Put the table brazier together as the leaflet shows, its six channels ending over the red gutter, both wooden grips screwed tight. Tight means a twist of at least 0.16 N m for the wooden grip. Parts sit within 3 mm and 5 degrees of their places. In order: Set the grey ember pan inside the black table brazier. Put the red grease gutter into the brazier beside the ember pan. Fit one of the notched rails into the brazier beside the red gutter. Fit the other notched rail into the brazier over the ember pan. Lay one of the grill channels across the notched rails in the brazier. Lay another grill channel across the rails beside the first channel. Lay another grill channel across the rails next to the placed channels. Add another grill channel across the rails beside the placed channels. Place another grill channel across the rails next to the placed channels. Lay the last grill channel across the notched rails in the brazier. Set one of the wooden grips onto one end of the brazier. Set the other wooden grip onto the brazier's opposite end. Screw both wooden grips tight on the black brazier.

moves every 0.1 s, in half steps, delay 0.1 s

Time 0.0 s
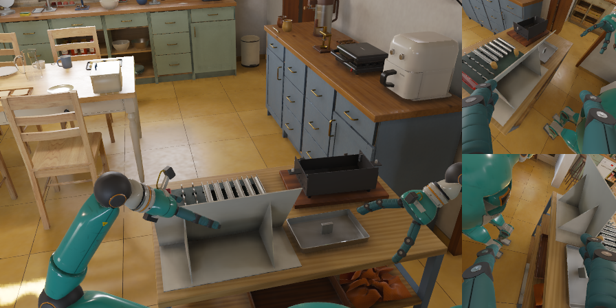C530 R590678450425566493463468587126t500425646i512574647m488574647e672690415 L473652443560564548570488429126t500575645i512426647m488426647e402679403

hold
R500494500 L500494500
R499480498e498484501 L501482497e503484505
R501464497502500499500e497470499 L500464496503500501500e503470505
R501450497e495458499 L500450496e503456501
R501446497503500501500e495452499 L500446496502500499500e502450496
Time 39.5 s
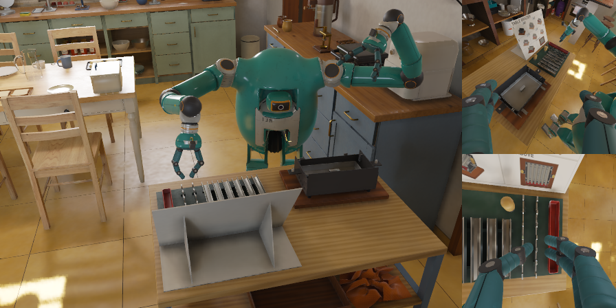C530 R457694549490594469406480472017t500482645i512517647m488517647e435661634 L612626614439564454432487572126t500575645i512426647m488426647e683652658

R477534492500506500500t500505498i500495498m500494498 L545500511500482500500
R466554489500508500500t500502501i500497500m500497500 L565500516500474500500e509520525
R463564487500510500500t500505498i500496498m500495498 L576500521500468500500e516512548
R460568486501510502500t500512495i500491496m500491496 L582500527500466500500e519510561
R461566488501510502500t500500501i500501501m500501501 L581500529502466499500e517506562
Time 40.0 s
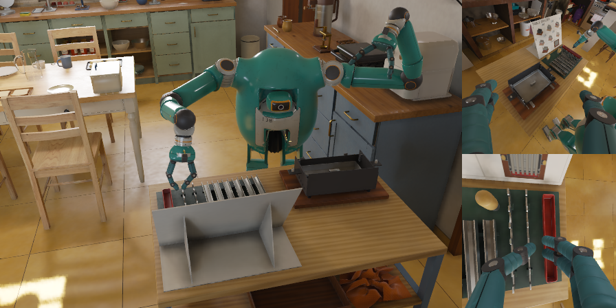C530 R449707547488595470404481478006t500488644i512511645m488511645e435665635 L628626618450564442418487556126t500575645i512426647m488426647e685656664

R466552489498508501500i500503502m500504502 L580500530501466497500e514506557
R477538492498506501500 L575500531501468497500e511506551
R488520495t500497501 L560500528502474499500e508502546
L542498522500480500500e505498536
L522500510e503498526
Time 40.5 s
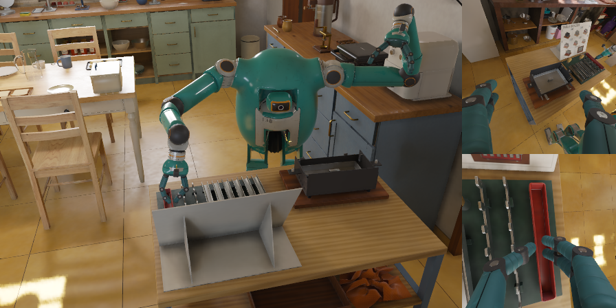C530 R442717545485594470404480483009t500486646i512512646m488513646e436669635 L649625626469564430405487530126t500575645i512426647m488426647e689658680

Le502498515
hold
Le502496511
L500502500
Le501496509
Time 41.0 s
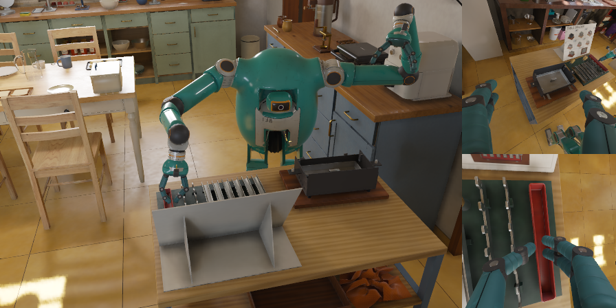C530 R442717545485594470404480483009t500486646i512512646m488513646e436670635 L649626627470564430405487529126t500575645i512426647m488426647e689658683

hold
hold
hold
hold
R498520501
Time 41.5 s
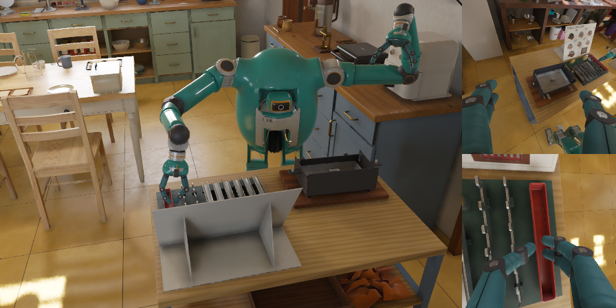C530 R442717545485594470404480483009t500486646i512512646m488513646e436670635 L649626627470564430405487529126t500575645i512426647m488426647e689658684

R498540504502500499500
R499546503
R500536500t500504500i500497500m500496500 L500500500
R500520500t500505500i500496500m500495500
R500508500t500505500i500496500m500495500
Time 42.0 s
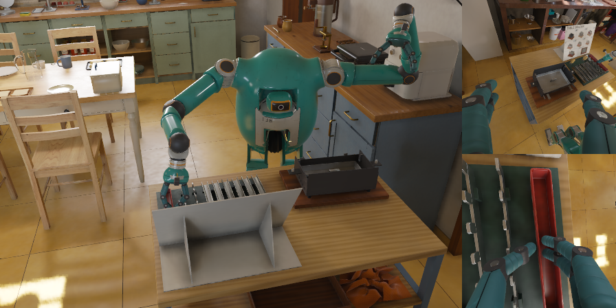C530 R442726545486595471403480483004t500489646i512510646m488510647e436674635 L649626627470564430405487529126t500575645i512426647m488426647e689658684

Rt500505500i500496500m500495500
Rt500501500i500496500m500495500
Rt500501499i500498500m500499499
Rt500512494i500492497m500491496
Rt500523487i500485492m500483491
R500496500t500530481i500478487m500477487
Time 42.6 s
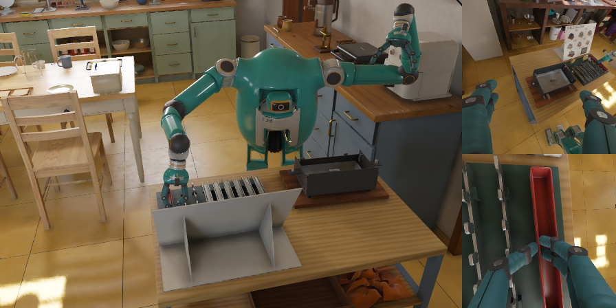C530 R442726545485595471403480483000t500492645i512507647m488508646e437674635 L649626627470564430405487529126t500575645i512426647m488426647e689658684

R500486500t500528482i500479488
R500460500m500478488
R500440500t500522487i500483491m500482491
R500434500t500519489i500485492m500484492
R500446500t500522487i500483491m500482491
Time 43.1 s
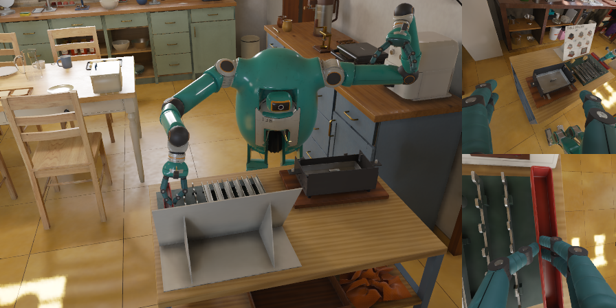C530 R442717545486595471403480483000t500493645i512507646m488507646e436671635 L649625627470564430405487529126t500575645i512426647m488426647e689658684

R500468500t500524485i500480489m500480490
R500490500t500527483i500478488m500478488
hold
hold
R524494509500494500500
R550486522500486500500e485498513
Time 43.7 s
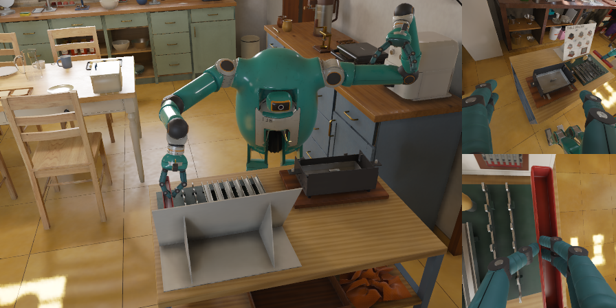C530 R442712545486595471403480483000t500493645i512507646m488507646e436668634 L649626627470564430405487529126t500575645i512426647m488426647e689658684

R571480535500478500500e483496514
R584478542500476500500e488500511
R593476541499474498500e494500506
R594478543500472500500
R594476543500472500500
